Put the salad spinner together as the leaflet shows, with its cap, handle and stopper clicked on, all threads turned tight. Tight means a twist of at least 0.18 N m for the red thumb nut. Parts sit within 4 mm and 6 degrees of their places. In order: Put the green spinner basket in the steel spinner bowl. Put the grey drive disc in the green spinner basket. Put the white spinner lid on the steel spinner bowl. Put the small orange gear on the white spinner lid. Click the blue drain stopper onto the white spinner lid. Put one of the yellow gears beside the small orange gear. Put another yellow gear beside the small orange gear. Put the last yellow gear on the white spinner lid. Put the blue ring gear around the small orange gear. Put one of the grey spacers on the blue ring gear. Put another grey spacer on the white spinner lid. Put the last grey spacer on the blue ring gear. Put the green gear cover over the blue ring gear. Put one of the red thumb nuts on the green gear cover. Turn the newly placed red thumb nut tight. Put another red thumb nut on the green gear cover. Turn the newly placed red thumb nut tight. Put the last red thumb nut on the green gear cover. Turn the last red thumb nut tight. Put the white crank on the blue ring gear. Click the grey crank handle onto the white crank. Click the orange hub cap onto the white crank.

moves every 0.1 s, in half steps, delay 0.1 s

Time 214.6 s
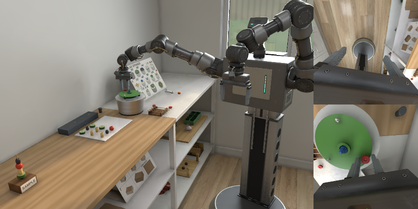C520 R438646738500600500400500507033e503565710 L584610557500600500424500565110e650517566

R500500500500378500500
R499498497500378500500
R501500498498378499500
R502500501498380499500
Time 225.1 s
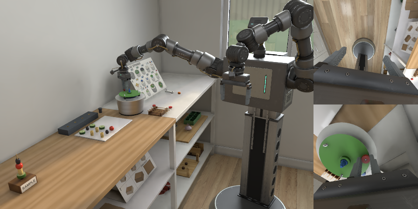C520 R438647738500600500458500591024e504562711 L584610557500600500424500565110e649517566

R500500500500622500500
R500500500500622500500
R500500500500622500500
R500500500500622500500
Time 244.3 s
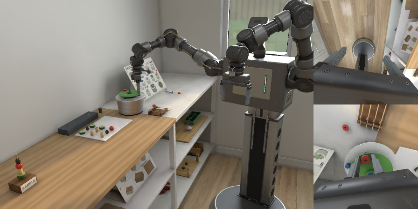C520 R463647726500600500495500400034e522560738 L584610557500600500424500565110e649517566

R503498499500492500500
R503498499500454500500
R500498500500410500500
R500498500500384500500
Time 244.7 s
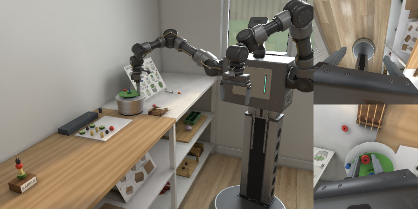C520 R463647726500600500513500401034e522558737 L584610557500600500424500565110e649517566

R500498500500376500500
R500498500499374502500e502466475
R500498500500376500500
R503498499500376500500
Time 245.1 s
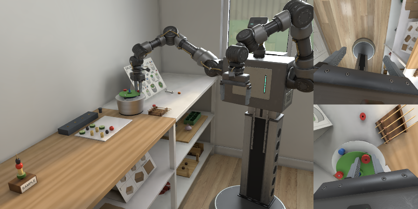C520 R463647726500600500582500442034e522552732 L584610557500600500424500565110e649517566

R501498498500376500500
R500498500498376499500
R499498502500376500500
R502500501500376500500
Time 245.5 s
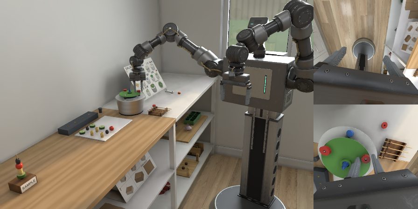C520 R463646726501600500598499522034e522547727 L584610557500600500424500565110e650517566

R500498500499378502500e497474466
R500498500499378502500
R500498500500376500500
R501500498500376500500
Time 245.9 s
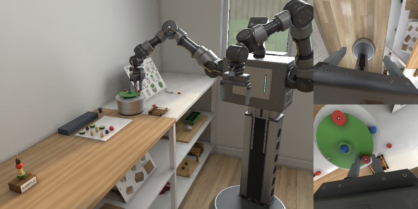C520 R463646726500600500550500587034e521542720 L584610557500600500424500565110e649517566

R500500500500374500500
R500500500500376500500
R502498501500378500500
R500498500498376499500
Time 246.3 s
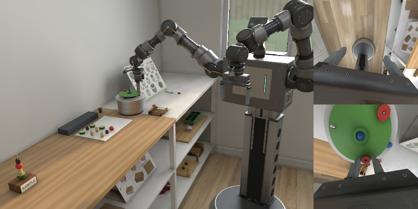C520 R463646726500600500469500595034e519540713 L584610557500600500424500565110e649517566

R500498500498378499500
R500500500500376500500
R500500500499376502500e487498459
R502500501499376502500
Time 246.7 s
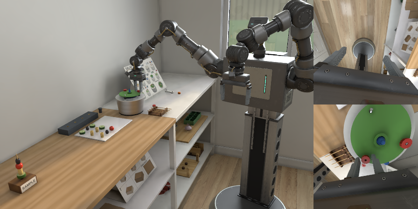C520 R463646726500600500409500541034e517539706 L584610557500600500424500565110e649517566

R502500501500378500500
R500500500500376500500
R500500500500376500500
R500498500500376500500
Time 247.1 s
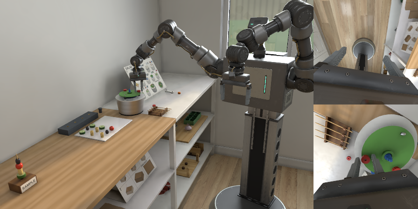C520 R463646726500600500409500460034e514540699 L584610557500600500424500565110e650517566

R500498500500386500500
R500500500500422500500
hold
hold
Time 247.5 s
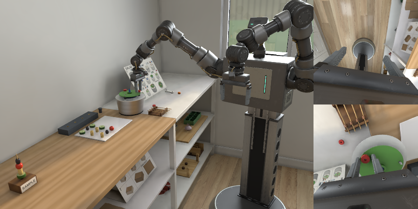C520 R463646726500600500452500413034e512542694 L584610557500600500424500565110e650517566

hold
R502498501500500500466
hold
hold
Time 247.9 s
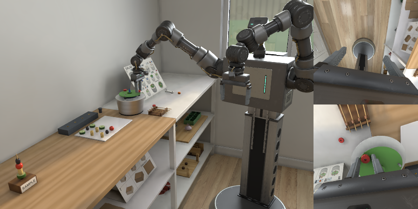C520 R463646726500600500452500412029e512542695 L584610557500600500424500565110e650517566

R501500498
R501500498500508500500
R501500498500546500500
R500500500500588500500
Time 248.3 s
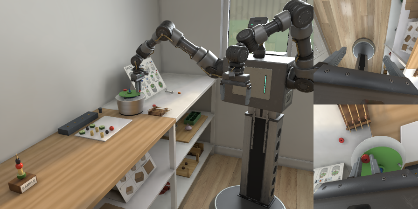C520 R463646726500600500449500414024e513541695 L584610557500600500424500565110e650517566

R500500500500616500500
R500500500500622500500
R500500500500622500500
R500500500500622500500
